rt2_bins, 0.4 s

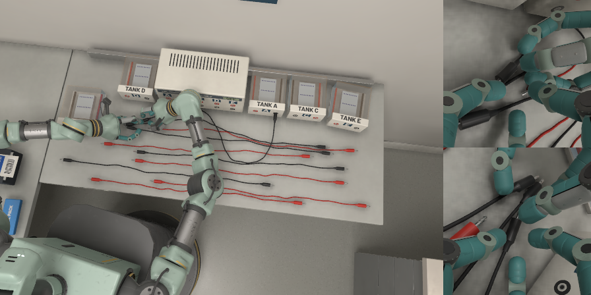R 588 58 31, -16 68 -71, 76 54 35, 25, tips 0 -21 147, 18 10 146, -18 10 147. L 545 88 34, 48 -60 -64, 40 -50 77, 26, tips 0 21 147, 18 -11 147, -18 -11 146. Base. Camera 256 -332 1242, 24 7 -97, 29 -96 0

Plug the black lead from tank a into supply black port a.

0 127 134 122 128 128 128 225 128 133 128 125 126 128 132 126 127 128 128 121 128 128 128 208 128 128 128 128 128 128 128 128 128 128 128 128
